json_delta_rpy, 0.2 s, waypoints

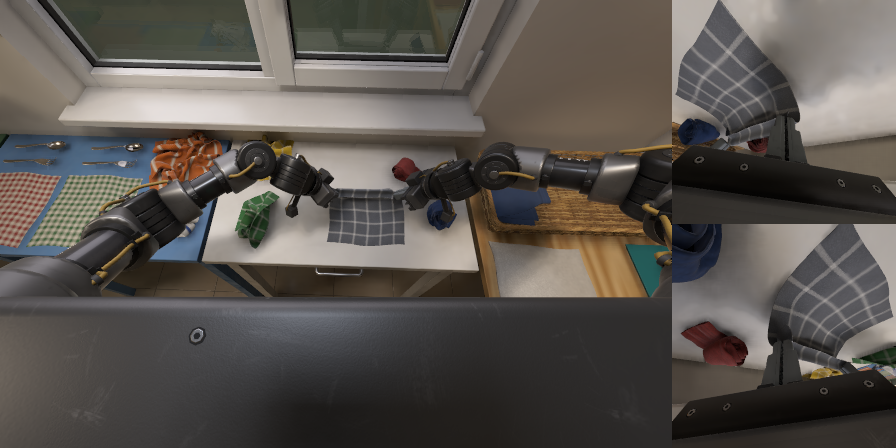R 527 -181 872, 35 41 -84, -77 64 0, 2. L 533 9 873, 31 -44 -84, 81 59 -1, 2. Base. Head 0 64. Camera 112 0 1538, 43 0 -90, 0 -100 0

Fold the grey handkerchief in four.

{"right": {"position": {"x": -11.8, "y": 0.0, "z": -0.1}, "rotation": {"roll": -0.5, "pitch": 0.5, "yaw": -0.5}, "grip": 0.03}, "left": {"position": {"x": -10.9, "y": 0.7, "z": -0.1}, "rotation": {"roll": 1.0, "pitch": 0.0, "yaw": 1.0}, "grip": 0.03}}
